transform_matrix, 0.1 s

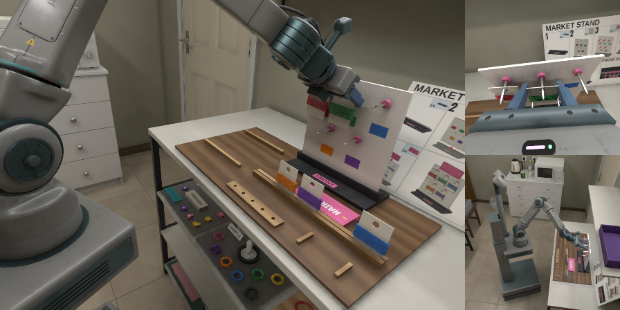R 583 -381 249, 78 -35 -52, -42 -91 -1, 58. Base. Camera -79 -477 409, 76 45 -47, 53 -85 5
matrix: 0.466 -0.415 0.781 0.583 -0.226 -0.910 -0.349 -0.381 0.856 -0.014 -0.518 0.249; gripper: 0.058
base: 0.000 0.000 0.000

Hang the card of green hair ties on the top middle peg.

matrix: 0.465 -0.415 0.782 0.592 -0.225 -0.910 -0.350 -0.385 0.857 -0.013 -0.516 0.247; gripper: 0.055
